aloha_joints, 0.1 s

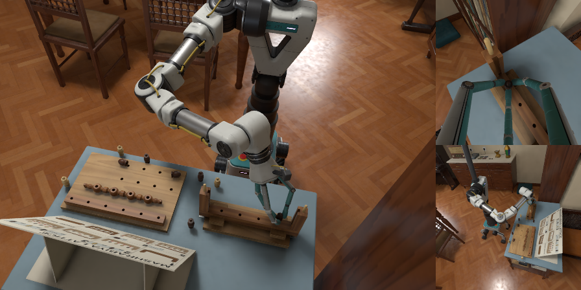R joints 78 27 -65 89 -110 74 -58, 657 78 882, 33 42 -85, 46 -85 -25, 16, tips 0 -15 199, 12 7 199, -12 7 199. Torso joints 260. Base. Camera 1143 -52 1758, -63 -8 -77, -18 98 5
[1.367, 0.467, -1.135, 1.561, -1.921, 1.284, -1.010, 0.09, 0.000, -0.015, 0.199, 0.012, 0.007, 0.199, -0.012, 0.007, 0.199, 0.260, 0.000, 0.000, 0.000]

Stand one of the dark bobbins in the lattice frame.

[1.354, 0.468, -1.143, 1.559, -1.931, 1.271, -1.015, 0.01, 0.000, -0.005, 0.196, -0.002, -0.001, 0.194, 0.002, -0.001, 0.194, 0.260, 0.000, 0.000, 0.000]
